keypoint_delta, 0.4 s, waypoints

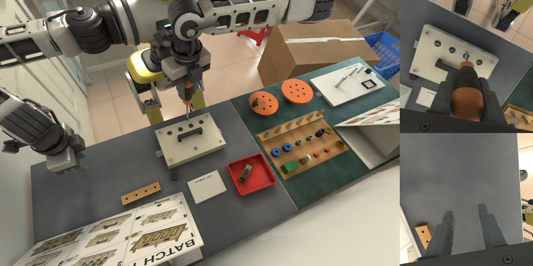R -308 539 191, 0 100 0, -40 0 91, 32. L -15 435 369, 0 100 0, 81 0 59, 29. Base. Camera 1451, 4 88 48, 100 -5 0

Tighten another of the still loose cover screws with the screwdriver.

R500500500 L459497482462500493539500508 B500500500
